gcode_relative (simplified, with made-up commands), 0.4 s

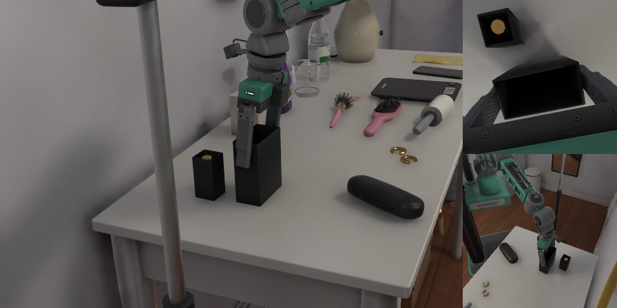R 261 -624 95, 10 -10 -99, -73 -68 0, 107. Camera 642 393 547, -28 -88 -39, -94 33 -5

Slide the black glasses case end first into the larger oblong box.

G91 G1 X-3.7 Y4.8 Z1.6 A0.0 B0.0 C0.0 S110.0
